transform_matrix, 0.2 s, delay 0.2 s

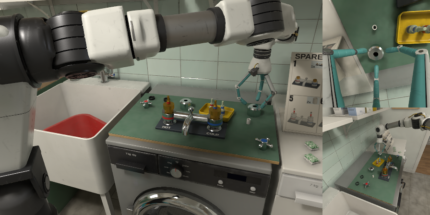R 258 -827 908, 0 0 -100, 99 15 0, 62, tips 0 -38 187, 32 19 186, -32 19 186. Base. Camera -461 -253 1383, 85 -21 -48, -27 -96 -6
matrix: -0.151 0.989 0.001 0.258 0.989 0.151 -0.002 -0.827 -0.002 0.001 -1.000 0.908; gripper: 0.062; thumb: 0.000 -0.038 0.187; index: 0.032 0.019 0.186; middle: -0.032 0.019 0.186
base: 0.000 0.000 0.000

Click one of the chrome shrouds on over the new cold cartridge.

matrix: -0.151 0.989 0.001 0.256 0.989 0.151 -0.001 -0.827 -0.001 0.001 -1.000 0.875; thumb: 0.000 -0.037 0.187; index: 0.033 0.018 0.186; middle: -0.032 0.019 0.187
